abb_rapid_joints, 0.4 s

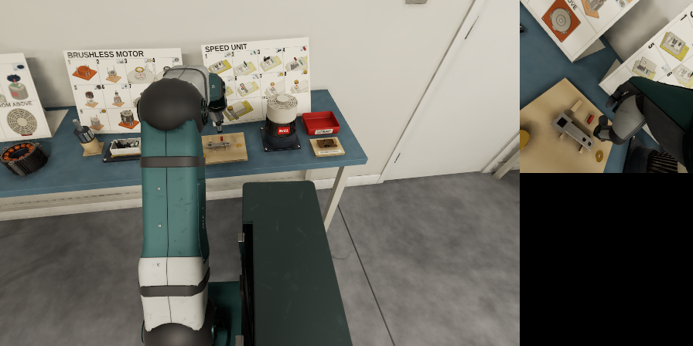R joints 91 38 82 29 -10, 57 -657 60, -10 9 -99, 12 -99 -10, 11, tips 17 29 106, 18 65 108, 6 44 74. Torso joints 490. Base. Head -92 48. Camera -63 94 641, -2 -67 -74, -100 4 0
MoveAbsJ [91.1,37.6,81.7,28.9,-10.0], vmax, fine, tool0;
g_MoveTo 10.8;
Set_thumb [17.3,28.5,106.1];
Set_index [17.8,65.0,107.9];
Set_middle [6.4,43.6,74.2];
Set_torso [490.2];
Set_base [0.0,0.0,0.0];
Set_head [-92.1,47.9];

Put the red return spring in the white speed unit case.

MoveAbsJ [91.3,38.4,83.6,26.2,-10.1], vmax, fine, tool0;
g_MoveTo 10.6;
Set_thumb [17.2,28.3,106.2];
Set_index [17.7,65.1,108.0];
Set_middle [6.3,43.4,73.4];
Set_base [-0.2,0.0,0.0];
Set_head [-92.0,48.0];
